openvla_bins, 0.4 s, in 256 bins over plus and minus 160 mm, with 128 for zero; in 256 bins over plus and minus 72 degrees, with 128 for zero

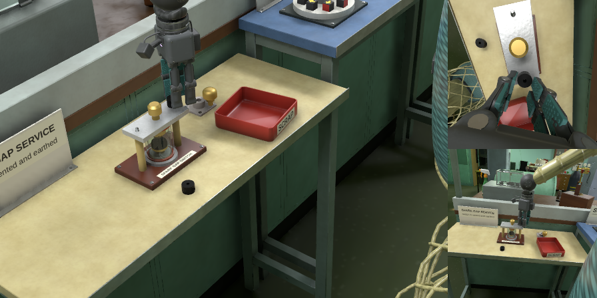R -91 -115 1530, 5 82 57, -40 -51 76, 30. Base. Camera 918, -6 -82 -58

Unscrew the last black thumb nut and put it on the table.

128 134 120 132 196 177 69 128 128 128
